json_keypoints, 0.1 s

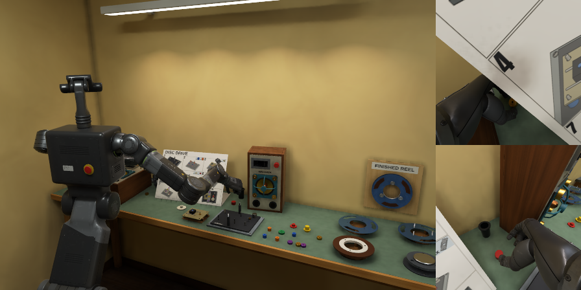R 409 -605 88, 48 15 -86, 30 -95 1, 26, tips 15 19 124, 15 75 125, 7 44 74, -10 40 66, -21 39 59. L 576 -88 25, 0 0 -100, -94 35 0, 33, tips 15 -23 124, 23 -70 125, 6 -70 125, -10 -40 66, -21 -39 59. Base. Camera -1314 -908 836, 94 21 -26, 21 -98 -2
{"right": {"points": [350.6, -622.8, 191.8, 401.6, -583.5, 88.0, 415.4, -626.9, 88.4], "thumb": [15.1, 19.0, 124.3], "index": [14.8, 75.0, 125.4], "middle": [6.6, 44.0, 73.9], "ring": [-9.8, 40.4, 65.7], "little": [-21.1, 38.9, 59.4]}, "left": {"points": [576.7, -88.2, 145.2, 551.6, -79.1, 25.3, 601.0, -97.3, 25.2], "thumb": [15.0, -22.7, 124.4], "index": [23.5, -70.3, 125.4], "middle": [6.0, -70.2, 125.2], "ring": [-9.7, -40.4, 65.6], "little": [-21.5, -39.3, 59.5]}, "base": [0.0, 0.0, 0.000]}

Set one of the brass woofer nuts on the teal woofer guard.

{"right": {"points": [350.7, -622.8, 191.9, 401.7, -583.4, 88.1, 415.5, -626.9, 88.4], "thumb": [15.2, 18.9, 124.3], "index": [14.8, 75.1, 125.4], "middle": [6.6, 44.0, 74.1], "ring": [-9.8, 40.5, 65.7], "little": [-20.9, 38.8, 59.5]}, "left": {"points": [576.5, -88.3, 135.1, 551.9, -79.3, 15.1, 601.1, -97.3, 15.1], "thumb": [14.9, -22.9, 124.3], "middle": [6.1, -70.1, 125.2], "ring": [-9.8, -40.6, 64.8], "little": [-21.3, -39.4, 59.5]}}
